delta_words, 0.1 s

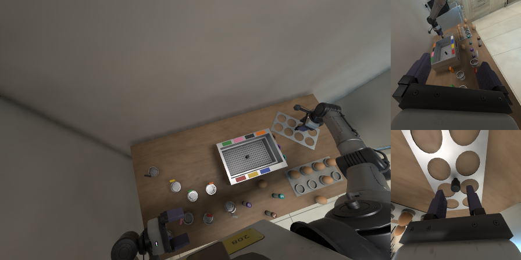R 614 824 331, 0 100 0, 48 0 88, 42. L -42 591 -123, 94 18 28, 15 54 -83, 94. Base. Camera 902, 0 94 34, 100 0 0

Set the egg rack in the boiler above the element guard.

R down 24 near 1 tipaway 0 L right 0 B500500500
